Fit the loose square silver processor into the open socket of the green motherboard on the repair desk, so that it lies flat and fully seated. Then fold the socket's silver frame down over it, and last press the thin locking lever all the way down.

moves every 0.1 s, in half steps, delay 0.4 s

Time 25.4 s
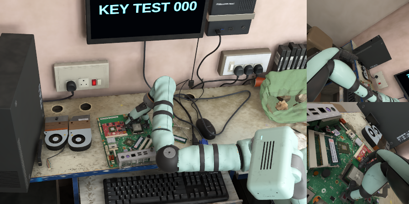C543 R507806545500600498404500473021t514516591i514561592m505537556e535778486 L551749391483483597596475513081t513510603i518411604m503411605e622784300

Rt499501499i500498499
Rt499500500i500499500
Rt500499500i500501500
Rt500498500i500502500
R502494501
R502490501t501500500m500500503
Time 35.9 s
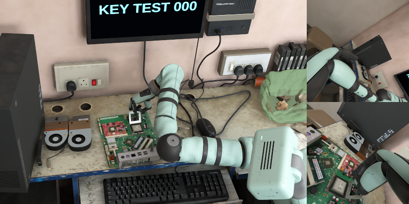C543 R507789546489599489401488493000t518538568i514542605m505537562e535764486 L551749391483483597596475513081t513510603i518411604m503411605e622784300

R506500539480538520500
R504512538486530517500
R499526531491520511500
R499536520496510505500
R502530504
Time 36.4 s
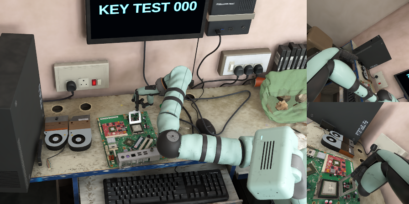C543 R507788555466592480409473531000t518537567i515540605m505537562e535765490 L551749391483483597596475513081t513510603i518411604m503411605e622784300

R506512487
R510498474
R512490465
R512490462
R512494462
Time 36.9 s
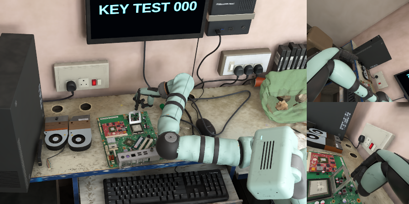C543 R507795560457588479415469543000t518537567i515540605m505537562e535770491 L551749391483483597596475513081t513510603i518411604m503411605e622784300

R513502464
R512510465
R511516469
R508520475
R507520482
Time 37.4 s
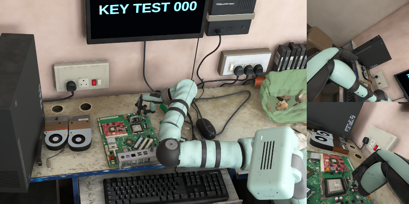C543 R509794551457588480415469543000t518537567i515540605m505537562e535769481 L551749391483483597596475513081t513510603i518411604m503411605e622784300

R505518488
R505514494
R504512495
R503510497
R501508498
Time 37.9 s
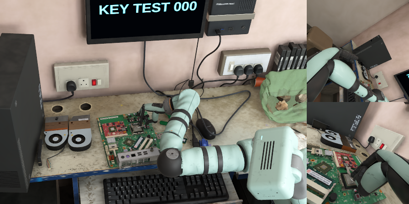C543 R511800543457588479415469543000t518537567i515540605m505537562e536772475 L551749391483483597596475513081t513510603i518411604m503411605e622784300

hold
R502500501
hold
hold
R501488496i500499500
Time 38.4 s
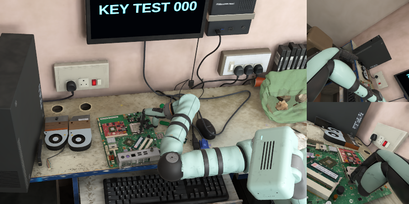C543 R511803542457588479415469543000t518537567i515540605m505537562e536774474 L551749391483483597596475513081t513510603i518411604m503411605e622784300

R502480489
R501474472i499500500
R503472454
R500476445i500501500
R495482445
R484490460
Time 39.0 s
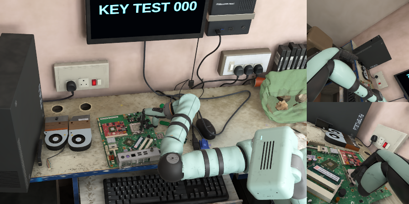C543 R511800539457588479415469543000t518537567i515539604m505537562e537773471 L551749391483483597596475513081t513510603i518411604m503411605e622784300

R476496476
R477498493i500501501
R481498507
R486496519
R492494527i500501500
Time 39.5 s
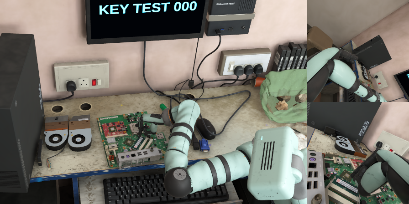C543 R508797527457588479415469543000t518537567i515538604m505537562e541774458 L551749391483483597596475513081t513510603i518411604m503411605e622784300

R495488530i499500500
R494486534i499501501
R493486536
R493490536i500501500
R493498536
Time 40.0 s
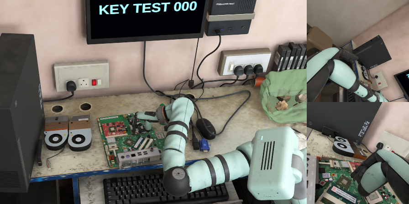C543 R504796531458588479415469543000t518537567i515539604m505537562e539774462 L551749391483483597596475513081t513510603i518411604m503411605e622784300

R493506536i500501501
R494514532
R493518529
R496522523
R498522517
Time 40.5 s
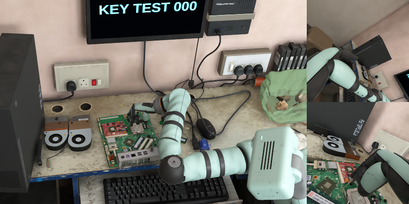C543 R501795541458588479415469543000t518537567i515538604m505537562e537773472 L551749391483483597596475513081t513510603i518411604m503411605e622784300

R499518510
R501514508
R502508504i500501500
R502504501
Ri500499500
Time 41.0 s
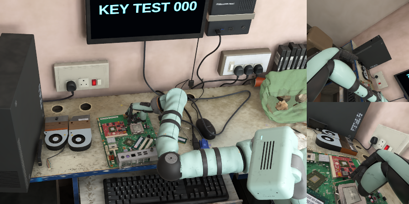C543 R500801547458588479415469543000t518537567i515540604m505537562e536778477 L551749391483483597596475513081t513510603i518411604m503411605e622784300

hold
Ri500499500
Ri499501500
R502498501
R502488501
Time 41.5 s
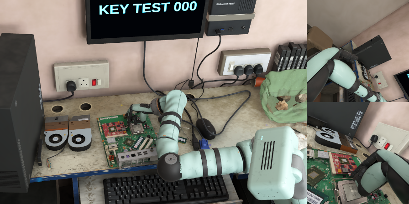C543 R500803547457588479415469543000t518537567i515539604m505537562e536779478 L551749391483483597596475513081t513510603i518411604m503411605e622784300

R503476500
R512456495i500501500
R525440490
R541432480i500501500
R552430474i500501500
R556430472
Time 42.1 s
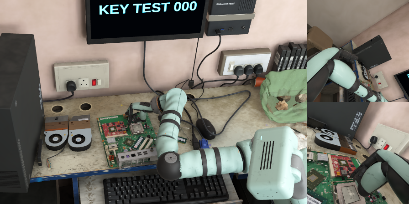C543 R501797546457588479415469543000t518537567i515538604m505537562e536775477 L551749391483483597596475513081t513510603i518411604m503411605e622784300

R553434472i500501500
R542446479
R530462487i500501500
R517482493
hold
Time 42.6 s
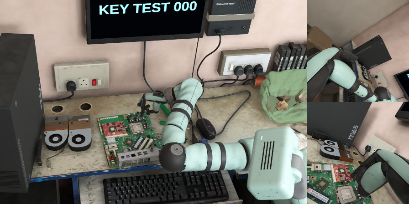C543 R513780540457588480416469543000t518537567i515537604m505537562e537759472 L551749391483483597596475513081t513510603i518411604m503411605e622784300

R502496501i500501500
hold
hold
hold
Rt500501502i499503501m500500501
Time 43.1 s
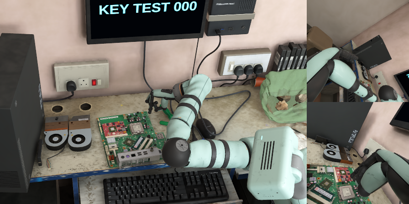C543 R517776538457588479415469543000t518537567i515537603m505537562e538754471 L551749391483483597596475513081t513510603i518411604m503411605e622784300

Rt499499514i498516504m500500510
Rt498485532i498534504m499508527
Rt495461534i500541501m498532539
Rt497457522i504536498m499550531
Rt498467506i502522497m499544515
Rt499484498i503515496
Rt500493499m500510500
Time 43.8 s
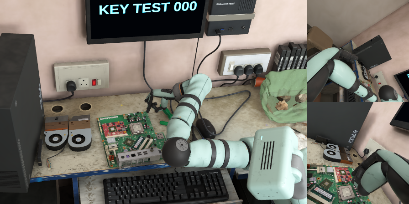C543 R517776538457588479415469543005t516531590i513557608m504539581e538754471 L551749391483483597596475513081t513510603i518411604m503411605e622784300

hold
Rt500498500
hold
hold
hold
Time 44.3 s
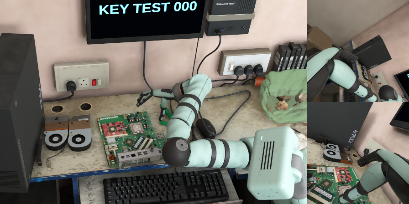C543 R517776538457588479415469543081t513490603i517586605m503590605e538754471 L551749391483483597596475513081t513510603i518411604m503411605e622784300

hold
hold
hold
hold
hold
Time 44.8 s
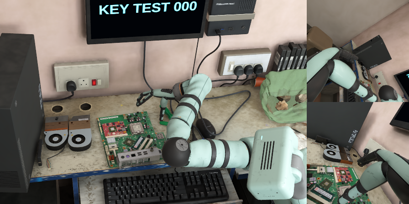C543 R517776538457588479415469543081t513489603i517586605m503590605e538754471 L551749391483483597596475513081t513510603i518411604m503411605e622784300

hold
hold
hold
hold
hold
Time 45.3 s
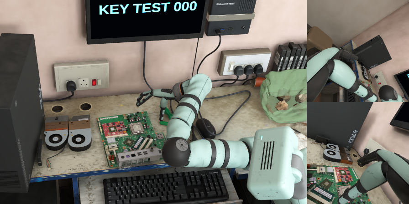C543 R517776538457588479415469543081t513489603i517586605m503590605e538754471 L551749391483483597596475513081t513510603i518411604m503411605e622784300

done
